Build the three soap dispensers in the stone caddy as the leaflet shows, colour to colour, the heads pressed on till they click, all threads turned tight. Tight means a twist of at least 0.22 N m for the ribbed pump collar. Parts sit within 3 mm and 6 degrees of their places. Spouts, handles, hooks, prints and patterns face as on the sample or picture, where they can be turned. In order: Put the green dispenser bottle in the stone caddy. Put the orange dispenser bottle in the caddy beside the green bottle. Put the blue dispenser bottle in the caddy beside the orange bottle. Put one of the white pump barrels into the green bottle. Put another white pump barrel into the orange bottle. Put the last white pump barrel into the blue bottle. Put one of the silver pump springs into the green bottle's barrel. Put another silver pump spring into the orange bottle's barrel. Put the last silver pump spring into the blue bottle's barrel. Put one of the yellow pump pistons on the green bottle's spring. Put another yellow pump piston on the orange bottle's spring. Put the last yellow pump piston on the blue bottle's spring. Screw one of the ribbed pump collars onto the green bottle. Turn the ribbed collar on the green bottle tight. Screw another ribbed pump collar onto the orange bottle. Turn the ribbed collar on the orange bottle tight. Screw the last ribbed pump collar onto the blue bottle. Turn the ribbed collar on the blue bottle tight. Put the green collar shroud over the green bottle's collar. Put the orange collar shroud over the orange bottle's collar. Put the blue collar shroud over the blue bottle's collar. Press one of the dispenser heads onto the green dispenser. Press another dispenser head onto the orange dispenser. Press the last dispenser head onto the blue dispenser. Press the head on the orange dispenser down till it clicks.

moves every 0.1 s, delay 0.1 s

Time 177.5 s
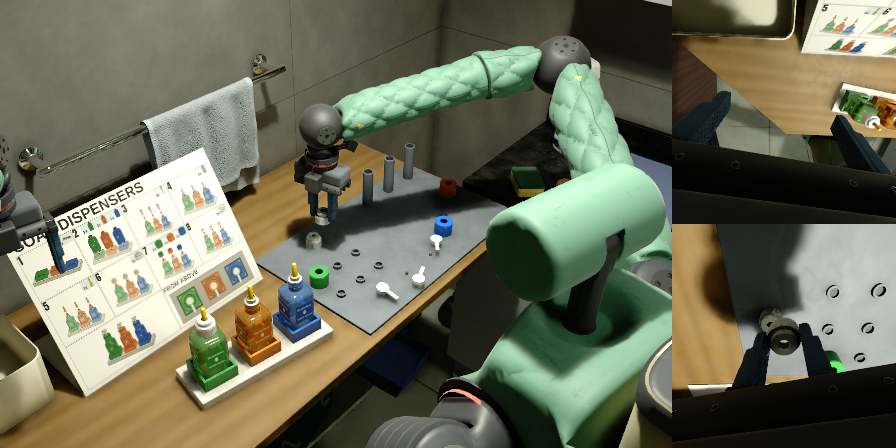C536 R488714548500600501592500461033e609639577 L385662437500600500580500560110e406661326

R482477446499463500500
R482477446500463500500
R482478447500464500500
R482477446499463500500e458497488
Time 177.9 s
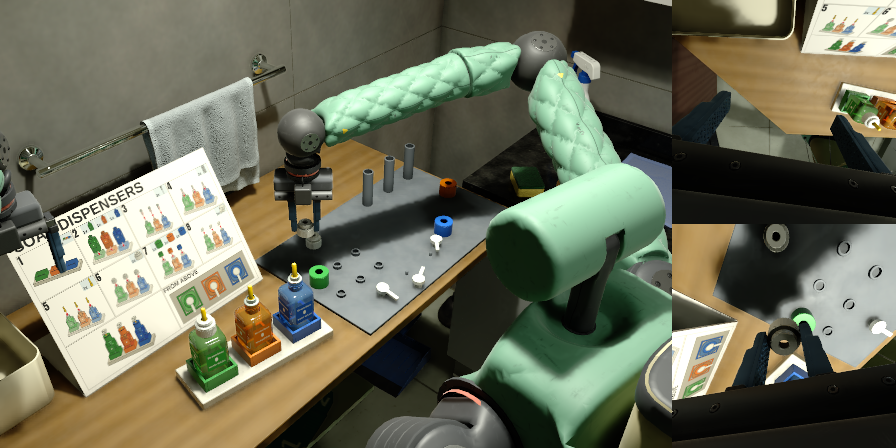C536 R480705525500600501599500514033e594636573 L385662437500600500580500560110e406661326

R482478446499463500500e457497486
R482477447500464500500e456499484
R482478447500464500500e455501483
R481478447500463500500e454501481
